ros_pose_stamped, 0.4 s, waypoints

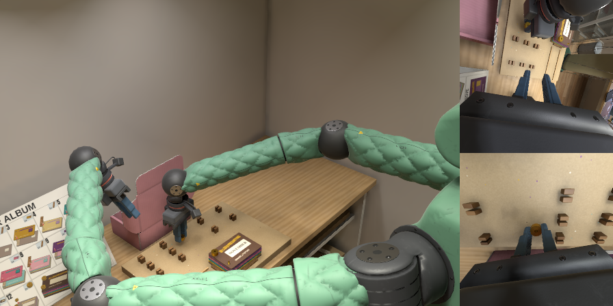R 834 332 878, 0 0 -100, -49 87 0, 21. L 809 488 1048, -28 -45 -85, -86 -27 43, 26. Camera -368 818 1942, 75 -42 -51, -50 -87 -2
right_pose: {position: {x: 0.8341, y: 0.3315, z: 0.8784}, orientation: {x: 0.255, y: -0.967, z: 0.000, w: 0.000}}
right_gripper: {position: 0.0206}
left_pose: {position: {x: 0.8091, y: 0.4876, z: 1.0480}, orientation: {x: 0.796, y: -0.540, z: 0.010, w: 0.274}}
left_gripper: {position: 0.0255}

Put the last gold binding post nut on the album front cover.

right_pose: {position: {x: 0.7040, y: 0.2912, z: 0.9346}, orientation: {x: 0.255, y: -0.967, z: 0.000, w: 0.000}}
right_gripper: {position: 0.0000}
left_pose: {position: {x: 0.8089, y: 0.4874, z: 1.0483}, orientation: {x: 0.796, y: -0.540, z: 0.010, w: 0.274}}
